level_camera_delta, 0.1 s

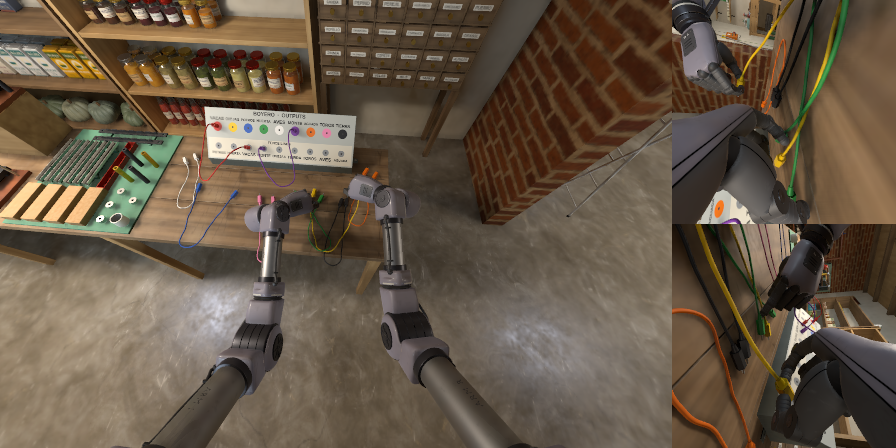R 75 644 472, -1 67 74, -99 -13 10, 3, tips 15 33 108, 22 57 109, 5 45 62, -12 43 56, -28 41 51. L -119 701 446, -7 72 69, -98 8 -17, 47, tips 15 -4 123, 24 -88 124, 5 -44 74, -11 -40 66, -27 -38 59. Base. Head 0 63. Camera 1538, 0 89 45, 100 0 0

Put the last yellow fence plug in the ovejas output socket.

R500500500500500500497t502507498i500491495m500499501r500500500l500500499 L510502499500500500500t500500500i500500500m500500500r500500500l500500500 B500500500
